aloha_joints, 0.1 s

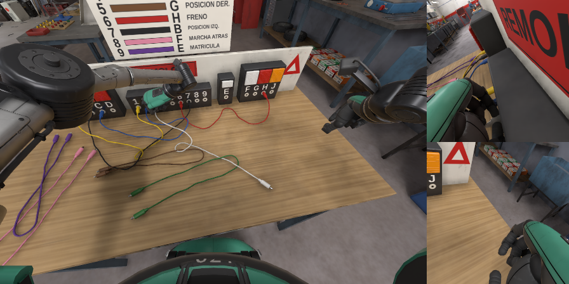R joints 125 92 -120 137 -129 77 -82, 434 -327 136, 18 19 -97, 72 -69 0, 13, tips 17 27 107, 17 66 108, 7 44 74, -10 40 66, -21 39 59. L joints 98 9 -124 51 -105 98 -32, 621 241 33, 17 26 -95, 22 -95 -22, 0, tips 16 -36 106, 18 -57 108, 6 -45 62, -10 -43 55, -22 -42 51. Torso joints 256. Base. Head 0 46. Camera 126 0 452, 61 0 -79, 0 -100 0
[1.712, 0.160, -2.172, 0.884, -1.839, 1.717, -0.561, 0.00, 0.016, -0.036, 0.106, 0.018, -0.057, 0.108, 0.006, -0.045, 0.062, -0.010, -0.043, 0.055, -0.022, -0.042, 0.051, 2.190, 1.605, -2.089, 2.388, -2.248, 1.352, -1.430, 0.14, 0.017, 0.027, 0.107, 0.017, 0.066, 0.108, 0.007, 0.044, 0.074, -0.010, 0.040, 0.066, -0.021, 0.039, 0.059, 0.256, 0.000, 0.000, 0.000, 0.000, 0.798]

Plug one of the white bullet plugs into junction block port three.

[1.710, 0.154, -2.170, 0.875, -1.837, 1.720, -0.569, 0.00, 0.015, -0.036, 0.106, 0.018, -0.057, 0.109, 0.006, -0.045, 0.063, -0.010, -0.043, 0.055, -0.022, -0.042, 0.051, 2.154, 1.605, -2.078, 2.429, -2.199, 1.178, -1.652, 0.13, 0.017, 0.027, 0.107, 0.017, 0.066, 0.108, 0.007, 0.044, 0.074, -0.010, 0.040, 0.065, -0.021, 0.039, 0.059, 0.256, 0.000, 0.000, 0.000, 0.000, 0.798]
